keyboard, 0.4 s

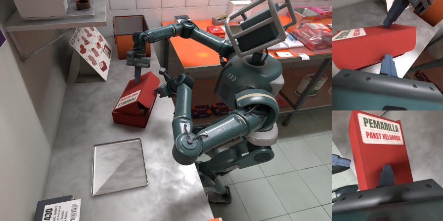R -130 631 838, -9 89 -45, -98 0 20, 0. L -24 638 768, -56 65 51, 67 0 74, 0. Base. Camera 1588, 2 71 70, 100 -3 0

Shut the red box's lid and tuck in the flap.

R> a1 q1 L> a11 f4 w1 q1
